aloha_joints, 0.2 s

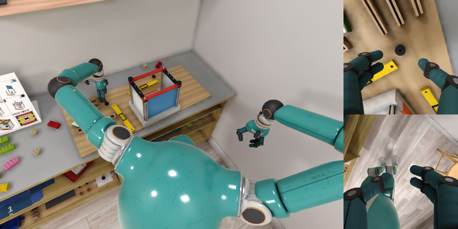R joints -17 139 36 130 127 -63 145, 298 -242 265, 3 1 -100, -6 -100 -1, 31, tips 0 -25 145, 12 23 147, -12 23 147. L joints 71 90 -87 73 -72 68 17, 419 587 90, 0 0 -100, 93 37 0, 59, tips 0 38 145, 12 -37 146, -12 -37 146. Torso joints 487. Base. Camera -240 -3 1001, 59 13 -79, 32 -94 8
[1.240, 1.572, -1.521, 1.280, -1.263, 1.181, 0.300, 0.47, 0.000, 0.038, 0.145, 0.012, -0.037, 0.146, -0.012, -0.037, 0.146, -0.304, 2.425, 0.627, 2.264, 2.224, -1.095, 2.537, 0.24, 0.000, -0.025, 0.145, 0.012, 0.023, 0.147, -0.012, 0.023, 0.147, 0.487, 0.000, 0.000, 0.000]

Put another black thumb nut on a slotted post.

[1.207, 1.552, -1.526, 1.270, -1.266, 1.139, 0.299, 0.47, 0.000, 0.038, 0.145, 0.012, -0.038, 0.146, -0.012, -0.037, 0.147, -0.305, 2.425, 0.627, 2.263, 2.224, -1.095, 2.536, 0.24, 0.000, -0.024, 0.145, 0.012, 0.023, 0.146, -0.012, 0.023, 0.146, 0.487, 0.000, 0.000, 0.000]
